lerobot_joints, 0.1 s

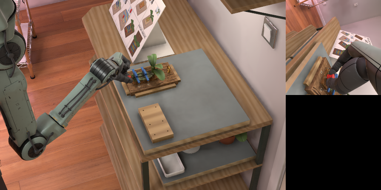R joints -3 -6 122 26 -69 -77, 555 104 95, 57 -15 -81, 35 94 7, 1, tips 19 40 149, 22 68 150, 8 53 79, -13 50 70. Torso joints 744. Base. Camera -203 -1039 1372, 41 57 -71, 79 -62 -4
{"j1.pos": -3.0, "j2.pos": -6.5, "j3.pos": 122.0, "j4.pos": 25.9, "j5.pos": -68.9, "j6.pos": -76.8, "grip.pos": 1, "thumb_x.pos": 19.4, "thumb_y.pos": 40.4, "thumb_z.pos": 148.6, "index_x.pos": 22.2, "index_y.pos": 67.8, "index_z.pos": 150.0, "middle_x.pos": 7.8, "middle_y.pos": 53.4, "middle_z.pos": 78.6, "ring_x.pos": -13.5, "ring_y.pos": 50.4, "ring_z.pos": 69.5, "t1.pos": 744.0, "forward.pos": 0.0, "left.pos": 0.0, "turn_left.pos": 0.0}

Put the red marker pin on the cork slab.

{"j1.pos": -5.2, "j2.pos": -6.2, "j3.pos": 120.0, "j4.pos": 25.1, "j5.pos": -66.2, "j6.pos": -75.9, "grip.pos": 0, "thumb_x.pos": 20.3, "thumb_y.pos": 45.6, "thumb_z.pos": 147.3, "index_x.pos": 22.7, "index_y.pos": 62.8, "index_z.pos": 148.7, "middle_x.pos": 7.7, "middle_y.pos": 53.3, "middle_z.pos": 78.9, "ring_x.pos": -13.5, "ring_y.pos": 50.4, "ring_z.pos": 69.7, "t1.pos": 744.0, "forward.pos": -0.1, "left.pos": 0.0, "turn_left.pos": 0.0}
